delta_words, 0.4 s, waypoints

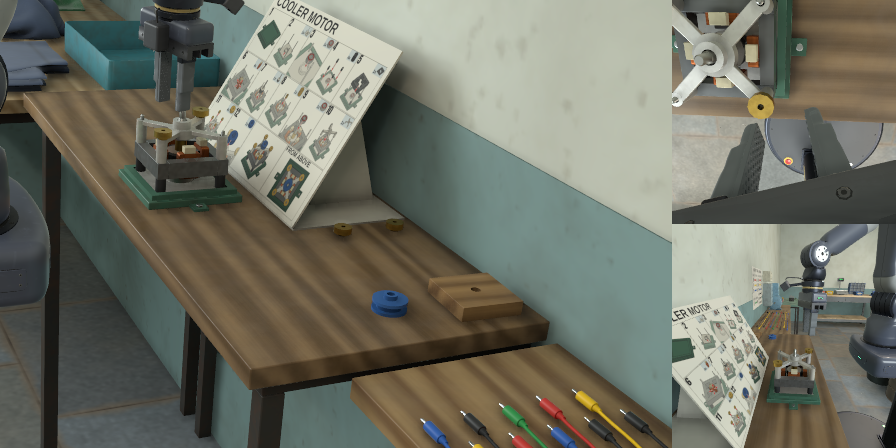R -188 451 1552, -1 100 5, 71 4 -70, 36. Camera 1442, 4 37 93, 99 -10 0

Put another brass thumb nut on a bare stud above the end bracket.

R right 60 down 22 near 50 tipaway 5 ccw 15
